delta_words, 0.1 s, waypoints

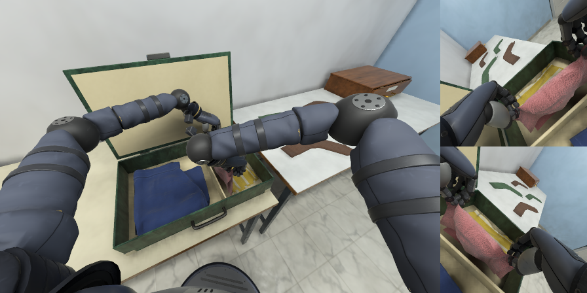R 36 441 324, 1 100 5, 82 -4 57, 0, tips 14 41 123, 22 55 126, 4 55 126, -12 49 122, -28 51 110. L -34 449 509, 4 100 -2, -97 4 -24, 0, tips 17 -44 122, 21 -57 125, 4 -54 124, -13 -51 122, -28 -54 109. Base. Head 10 45. Camera 596, 0 71 71, 100 0 0

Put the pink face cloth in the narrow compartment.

R down 6 tipaway 0t503517493i499489495m500494497r500500500l500500500 L left 4 down 6 near 2 tipaway 0t501488495i499510497m500502499r500499500l500500500 B500500501 E501503
